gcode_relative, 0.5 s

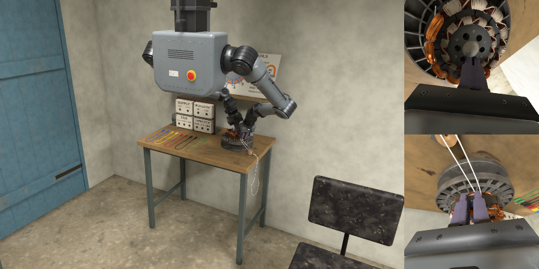R 509 -70 96, 33 37 -87, -75 67 0, 14. L 550 -20 110, 24 -23 -94, 66 -68 33, 3. Base. Camera -1244 -782 869, 80 47 -37, 50 -86 0

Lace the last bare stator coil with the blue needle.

T1 G91 G1 X-8.7 Y-19.9 Z26.8 A-0.4 B-0.1 C3.0 S27.7
T2 G91 G1 X18.5 Y19.9 Z21.8 A4.7 B-4.2 C0.0 S0.0
